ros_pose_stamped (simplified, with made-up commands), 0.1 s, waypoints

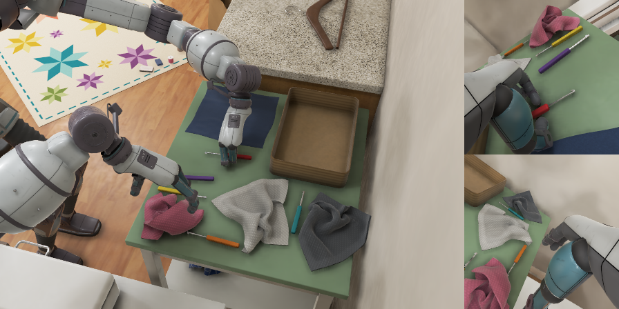R 699 -291 208, 0 0 -100, 100 0 0, 119, tips 21 -14 152, 30 130 154, 6 130 155. L 777 35 -1, 0 0 -100, -8 100 0, 15, tips 24 -34 134, 26 -83 135, 9 -54 93. Camera 1004 -855 1079, -16 63 -76, 97 23 -1
right_pose: {position: {x: 0.6988, y: -0.2913, z: 0.2082}, orientation: {x: 0.707, y: 0.707, z: 0.000, w: 0.000}}
right_gripper: {position: 0.1190}
right_thumb: {thumb_x: 0.0213, thumb_y: -0.0136, thumb_z: 0.1519}
right_index: {index_x: 0.0300, index_y: 0.1296, index_z: 0.1536}
right_middle: {middle_x: 0.0057, middle_y: 0.1302, middle_z: 0.1545}
left_pose: {position: {x: 0.7770, y: 0.0351, z: -0.0007}, orientation: {x: 0.039, y: -0.999, z: 0.000, w: 0.002}}
left_gripper: {position: 0.0146}
left_thumb: {thumb_x: 0.0242, thumb_y: -0.0336, thumb_z: 0.1335}
left_index: {index_x: 0.0256, index_y: -0.0827, index_z: 0.1349}
left_middle: {middle_x: 0.0085, middle_y: -0.0543, middle_z: 0.0929}

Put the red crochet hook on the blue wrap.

right_pose: {position: {x: 0.6984, y: -0.2917, z: 0.2074}, orientation: {x: 0.707, y: 0.707, z: 0.000, w: 0.001}}
left_pose: {position: {x: 0.7772, y: 0.0351, z: -0.0011}, orientation: {x: 0.040, y: -0.999, z: -0.001, w: 0.003}}
left_gripper: {position: 0.0093}
left_thumb: {thumb_x: 0.0242, thumb_y: -0.0386, thumb_z: 0.1336}
left_index: {index_x: 0.0266, index_y: -0.0788, index_z: 0.1360}
left_middle: {middle_x: 0.0093, middle_y: -0.0543, middle_z: 0.0930}
